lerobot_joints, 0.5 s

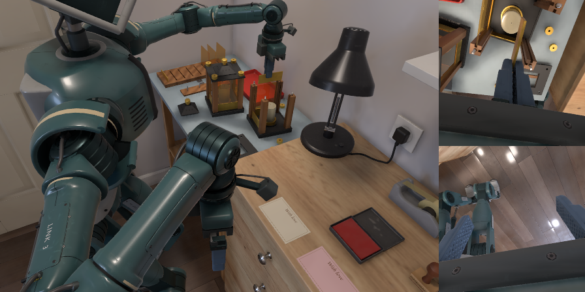R joints 111 92 -86 135 -73 108 -134, 269 -349 1076, 0 -1 -100, 0 -100 1, 110. L joints 84 47 -72 82 84 -103 47, 529 300 1019, -1 0 -100, 24 -97 0, 2. Torso joints 408. Base. Camera 236 -692 1597, 9 74 -67, 99 -13 0
{"right_j1.pos": 110.8, "right_j2.pos": 91.7, "right_j3.pos": -86.2, "right_j4.pos": 135.3, "right_j5.pos": -72.6, "right_j6.pos": 107.9, "right_j7.pos": -133.9, "right_grip.pos": 100, "left_j1.pos": 83.7, "left_j2.pos": 47.1, "left_j3.pos": -72.0, "left_j4.pos": 81.6, "left_j5.pos": 83.8, "left_j6.pos": -102.9, "left_j7.pos": 47.0, "left_grip.pos": 2, "t1.pos": 407.9, "forward.pos": 0.0, "left.pos": 0.0, "turn_left.pos": 0.0}

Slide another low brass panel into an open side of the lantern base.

{"right_j1.pos": 110.7, "right_j2.pos": 91.8, "right_j3.pos": -86.3, "right_j4.pos": 135.3, "right_j5.pos": -72.6, "right_j6.pos": 107.8, "right_j7.pos": -134.0, "right_grip.pos": 100, "left_j1.pos": 83.5, "left_j2.pos": 39.8, "left_j3.pos": -74.5, "left_j4.pos": 75.4, "left_j5.pos": 82.2, "left_j6.pos": -99.5, "left_j7.pos": 44.3, "left_grip.pos": 0, "t1.pos": 408.2, "forward.pos": 0.1, "left.pos": 0.0, "turn_left.pos": 0.0}
